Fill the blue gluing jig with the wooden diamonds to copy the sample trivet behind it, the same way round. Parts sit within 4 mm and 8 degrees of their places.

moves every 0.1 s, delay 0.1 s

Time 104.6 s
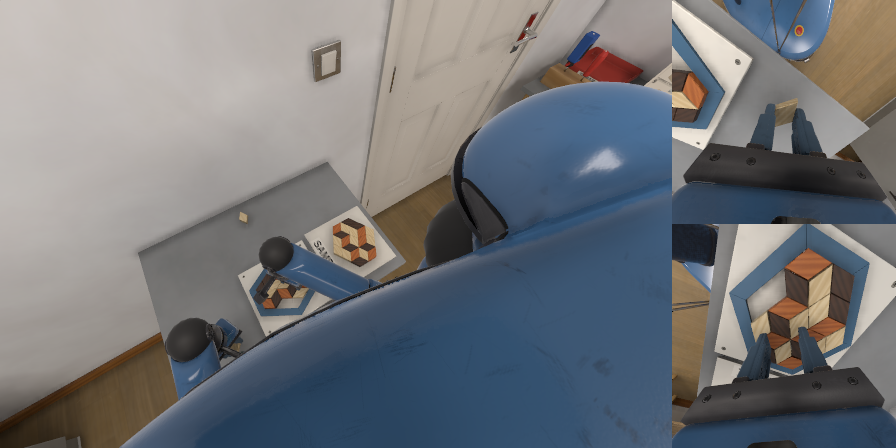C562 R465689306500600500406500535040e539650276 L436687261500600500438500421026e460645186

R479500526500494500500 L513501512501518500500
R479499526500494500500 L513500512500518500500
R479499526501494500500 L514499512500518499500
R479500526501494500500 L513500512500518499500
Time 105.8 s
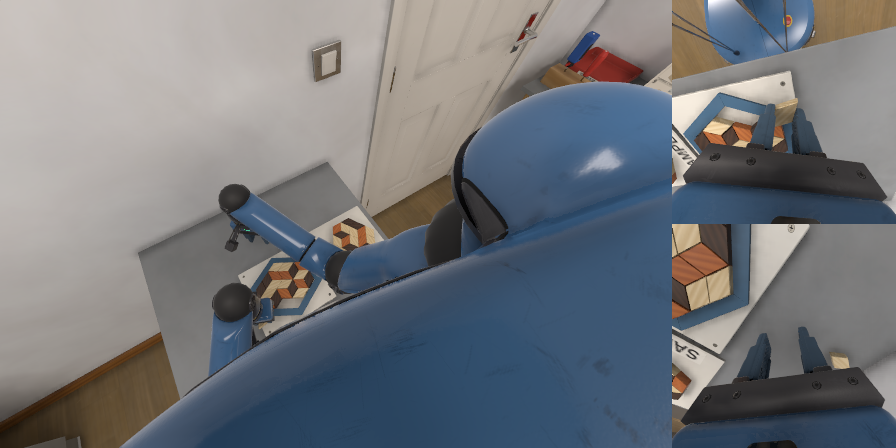C562 R438689339501600499400501510040e505640298 L453688277500600500401500490026e450648200

R478499526501495501500 L513499512500518500500
R479499527501494501500 L513500512500518499500
R479499526500494500500 L513500513501518499500
R479499526500494500500 L514500512500518500500
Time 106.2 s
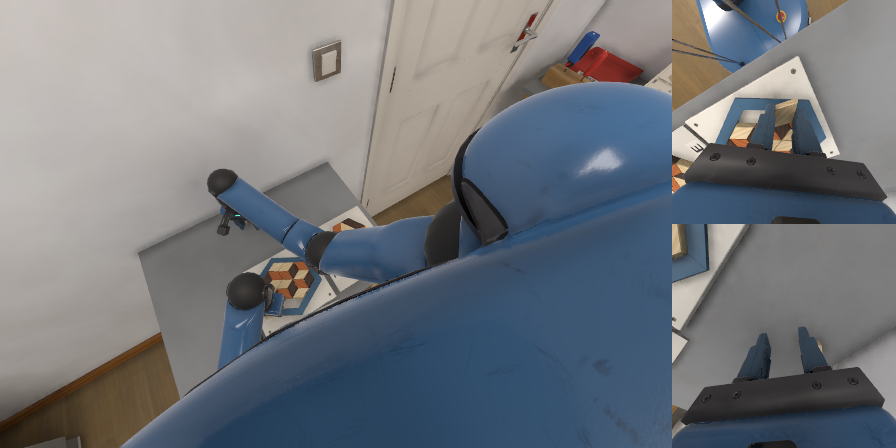C562 R428689351501600499400501501040e494632307 L459688282500600500402500518026e450649206

R479500525501494501500 L513499512500518500500
R482502522501495501500 L511501510500518500500
R486504517500495500500 L508502508500516499500
R493503509 L505501504500510499500
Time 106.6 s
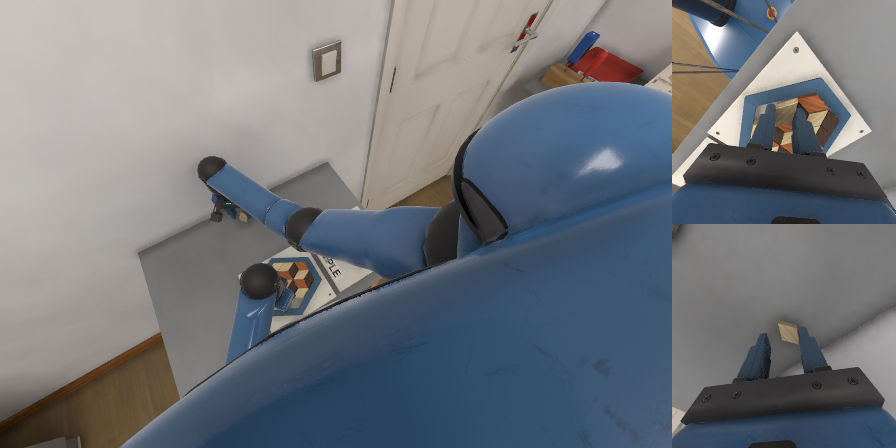C562 R420690361501600500400501493040e485620315 L463688287500600500410500543026e450650211

hold
hold
hold
hold
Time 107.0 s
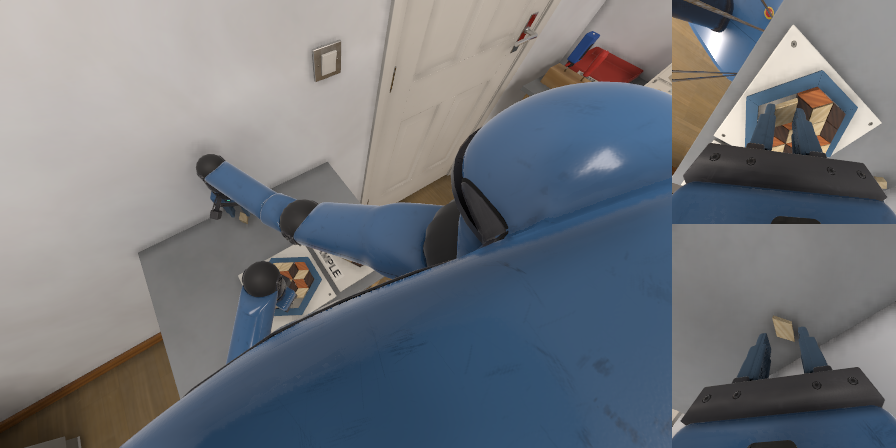C562 R420691361500600500400500492040e484620316 L464688287500600500411500546026e450650211

hold
R500504500500499500500 L500503500
R500509499500498500500 L500506500
R500510499 L500508499
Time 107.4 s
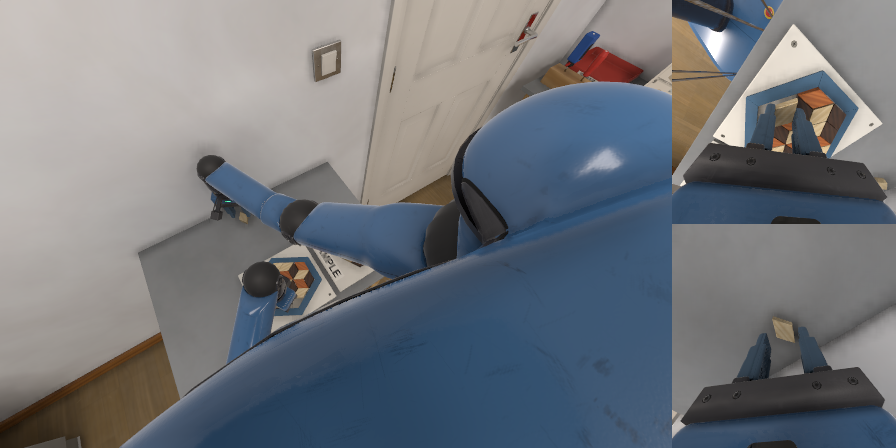C562 R420693361500600500400500491040e484619316 L464689287500600500411500546026e450650211

R499508499 L500508499
R500507500 L500506501
R500507500 L499503502
R500506500 L499502502
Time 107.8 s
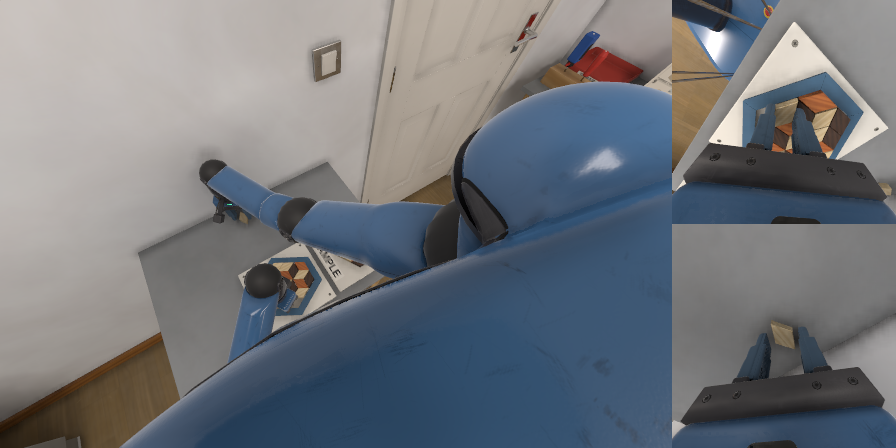C562 R420696361500600500400500490040e483618316 L464692288500600500411500546026e450650211

R500504500 L500504501
hold
hold
hold
hold
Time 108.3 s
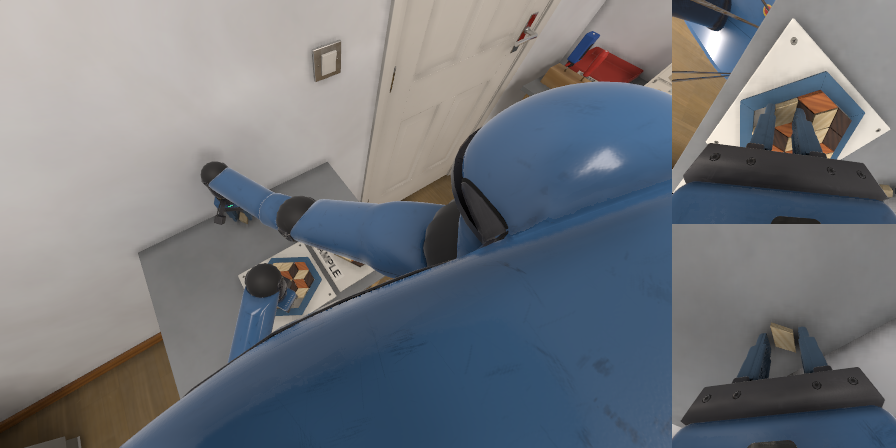C562 R420697361500600500400500490040e482618317 L464693288500600500411500546026e450650211

R500500500500500500483 L500500500500500501514
hold
hold
hold
hold
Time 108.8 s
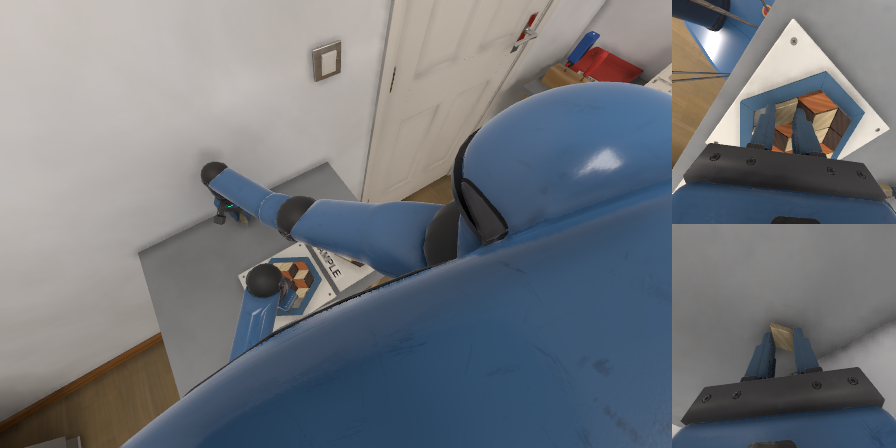C562 R420697361500600500400500490027e482618317 L464693288500600500411500546040e450650211

hold
R500497500500499500496 L500498500
R501485499500495501500 L499488499
R503475496500490501500 L498478499
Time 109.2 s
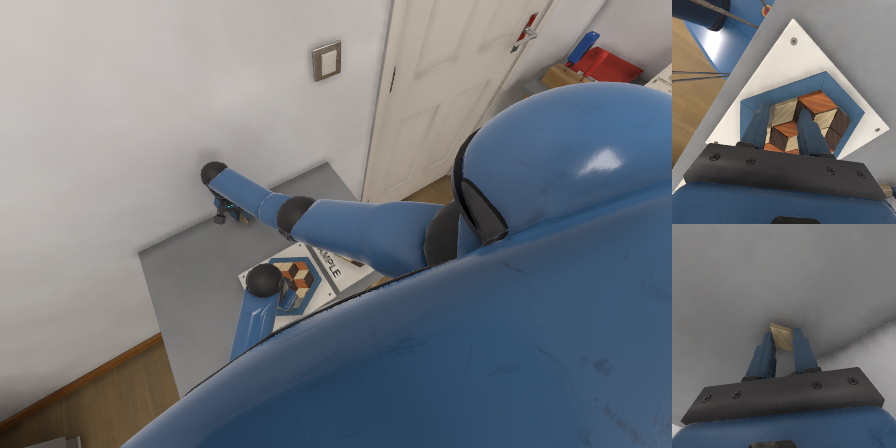C562 R420696361500600500401500488026e484619316 L464692288500600500411500546040e450650211

R510477486500486500500 L492483496
R517485475500483499500 L485493493
R522494468500481499500 L480498490500499500500
R524498465500481499500 L478499489
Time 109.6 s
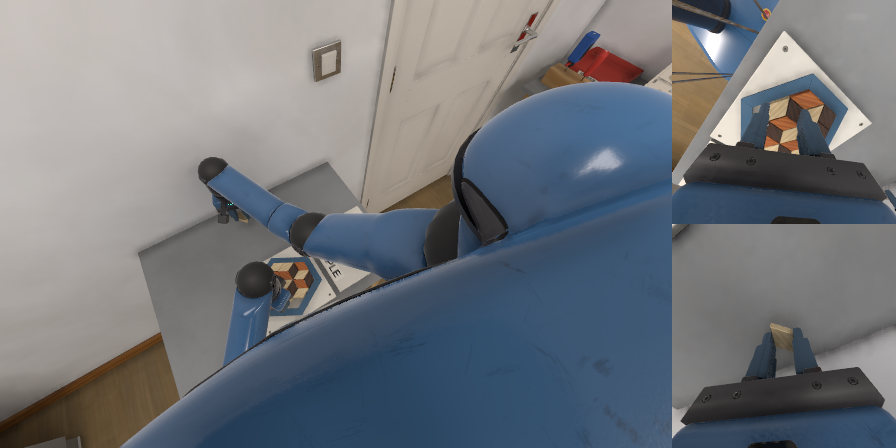C562 R426687352499600500407500463026e493631307 L457686285500600500411500545040e450649209

R525500464500481499500 L478500489
R525501464499481500500 L478500489500499500500
R526501464499482500500 L478501489
R526501464500482499500 L478500490
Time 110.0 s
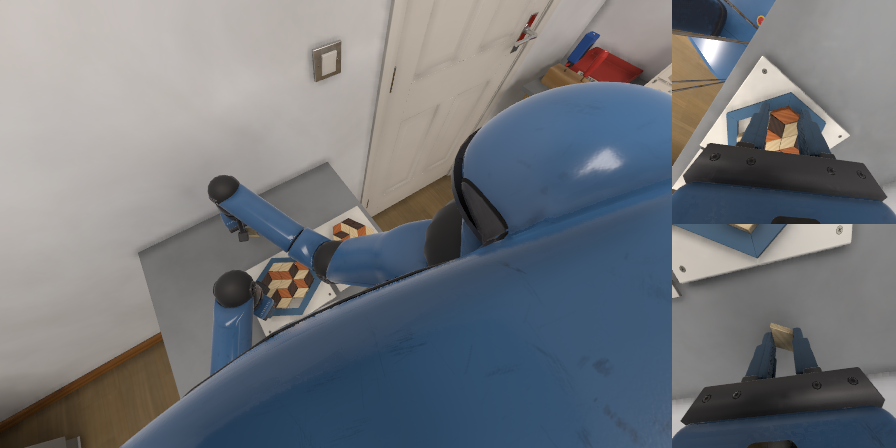C562 R437687336499600500421499439026e506641296 L448687280501600500410500544040e451649203

R525501464500481499500 L477500490
R525501464499481499500 L477500490
R525500465499482499500 L478500489500499501500
R525500465500482500500 L478500489
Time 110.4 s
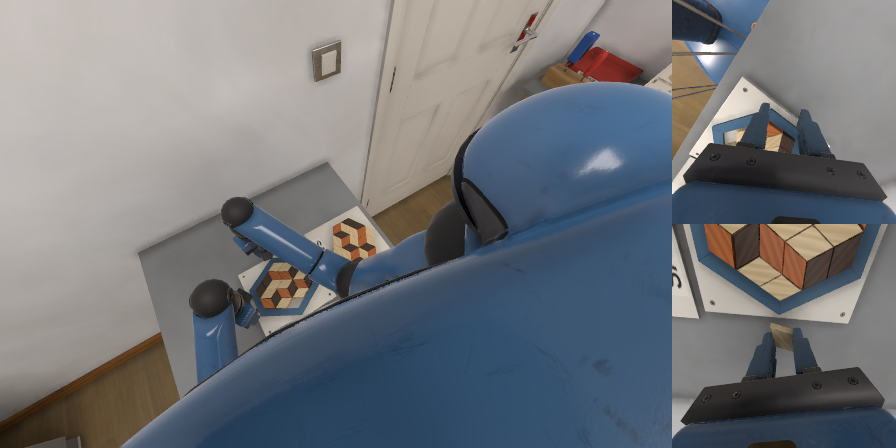C562 R448687321500600500442500419026e518647287 L438687276500600500410500544040e454648200

R525500464500481500500 L477499490
R525501465500481500500 L477499490
R524501465499482500500 L478500490500499500500
R524500465499482499500 L478500490
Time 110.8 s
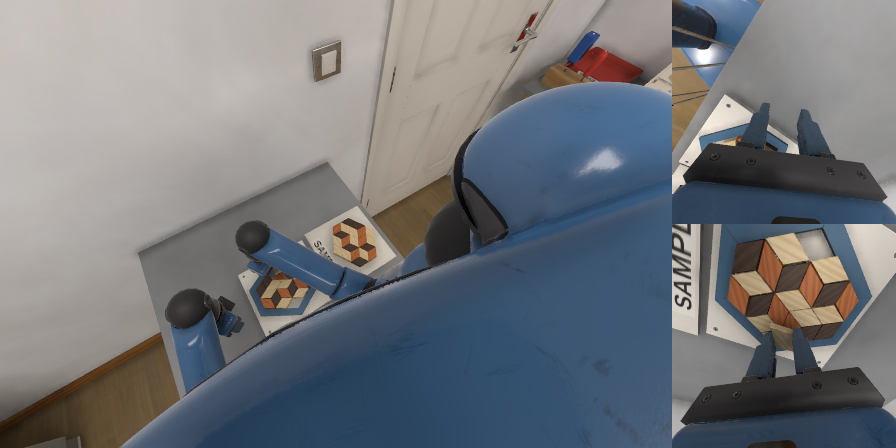C562 R458688307499600501464500407026e532649279 L429686272500600500410500543040e457648200

R525500465500482499500 L477500489
R524500466500482500500 L478500489499499501500
R520502471499481500500 L482500491
R515503478499483500500 L486500494
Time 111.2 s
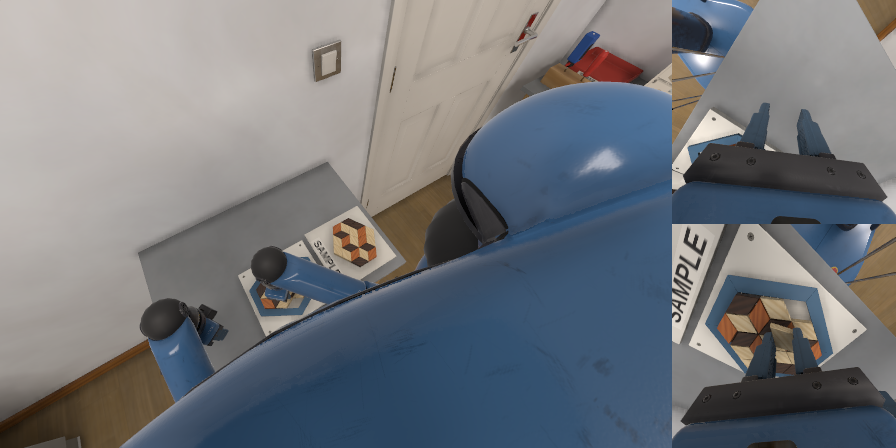C562 R470688291500600500495500400026e545649275 L418687267500600500409500542040e459648201

R508502488499490500500 L492500497
R503501496
hold
hold
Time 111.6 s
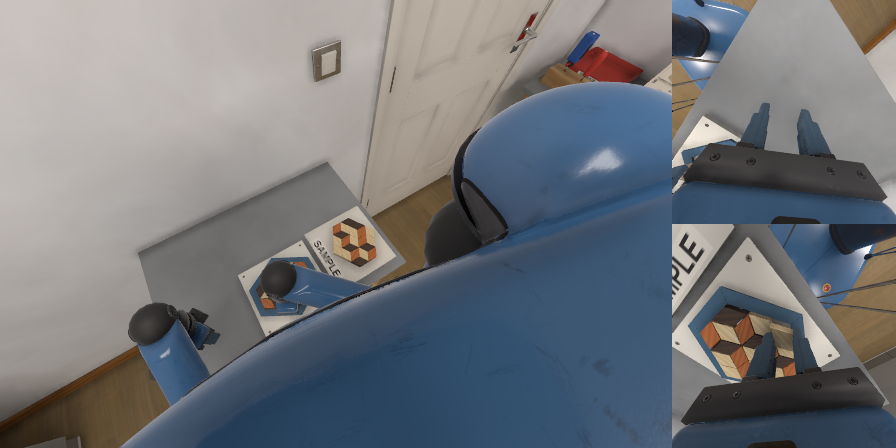C562 R472688288500600499504499400026e549649275 L416687266500600500409500542040e459648202

R500502500
R500505500
R500508500
R500510500
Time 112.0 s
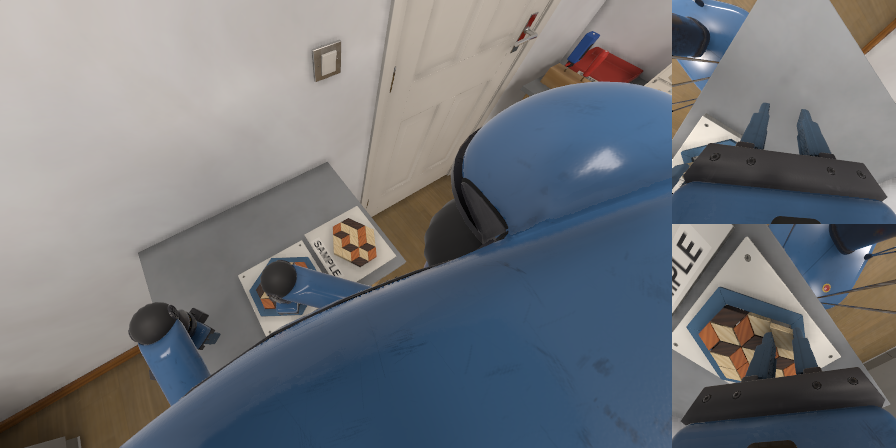C562 R472690288500600499504500400026e549649275 L416687266500600500409500542040e459648202

R499507501
R499502502
R499502502
R500503501
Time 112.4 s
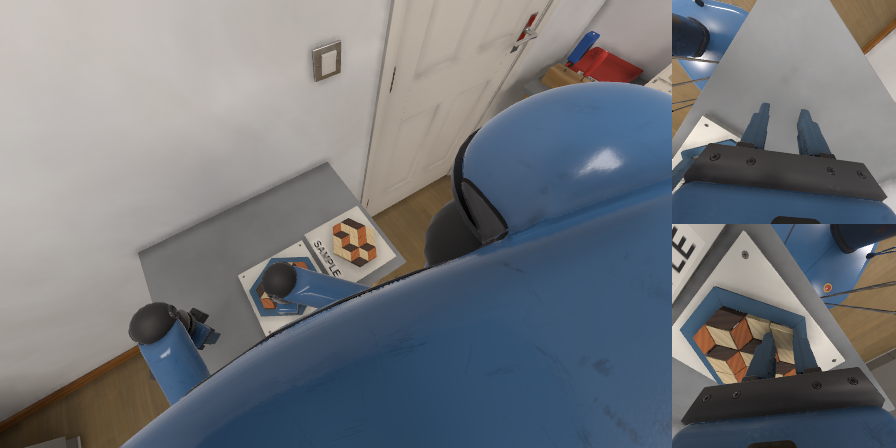C562 R472693288500600499504499400026e549649274 L416687266500600500409500542040e459648202

R500502500
hold
hold
R500500500500500500514
hold
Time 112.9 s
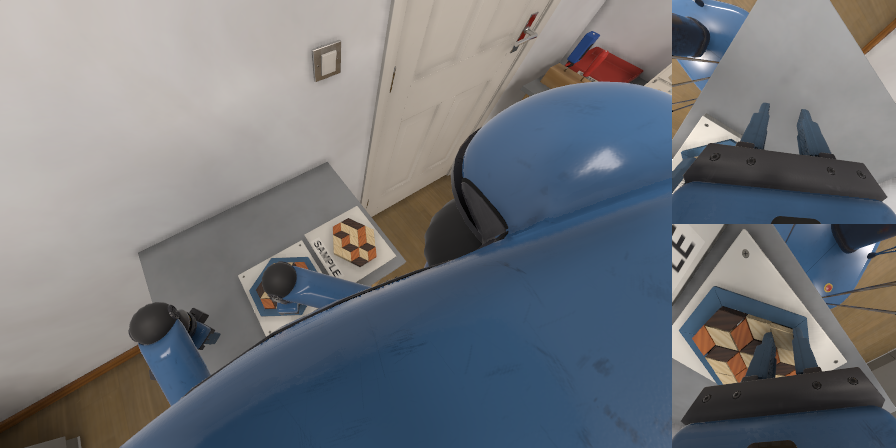C562 R471693288500600500504500400026e549649275 L416687266500600500409500542040e459648202

hold
hold
R501493500
R501482501
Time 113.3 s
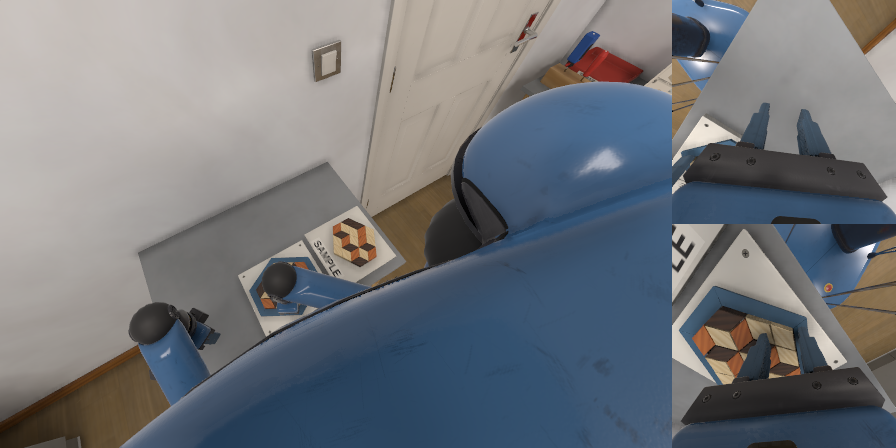C562 R472693288500600500504500400040e549649275 L416687266500600500409500542040e459648202

R508480508
R519488518500501500500
R529496526
R535500531
